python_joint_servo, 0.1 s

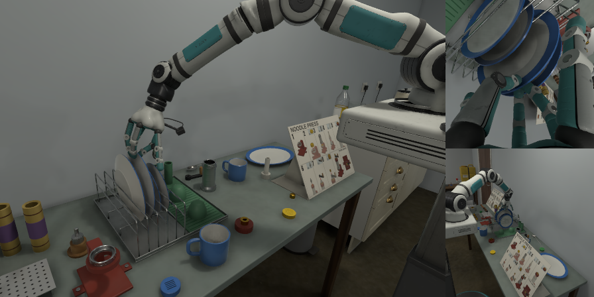R joints -37 64 62 -148 -42 105, 611 524 231, 0 45 -90, 0 90 45, 0, tips 0 -8 146, 98 -32 141, 5 5 145, -6 5 145, -89 -29 145. Torso joints 873. Base. Camera -98 817 552, 69 -63 -37, -65 -75 6
arm.servo_j([-0.640, 1.108, 1.087, -2.579, -0.734, 1.826])
arm.gripper.move(0.000)
arm.move_thumb(0.000, -0.008, 0.146)
arm.move_index(0.098, -0.032, 0.141)
arm.move_middle(0.005, 0.005, 0.145)
arm.move_ring(-0.006, 0.005, 0.145)
arm.move_little(-0.089, -0.029, 0.145)
torso.move(0.873)
base.move(0.000, 0.000, 0.000)

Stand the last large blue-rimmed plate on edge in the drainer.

arm.servo_j([-0.639, 1.109, 1.086, -2.578, -0.735, 1.825])
arm.gripper.move(0.012)
arm.move_thumb(0.000, 0.011, 0.132)
arm.move_index(0.100, -0.033, 0.140)
arm.move_middle(-0.010, -0.015, 0.126)
arm.move_ring(0.008, -0.011, 0.131)
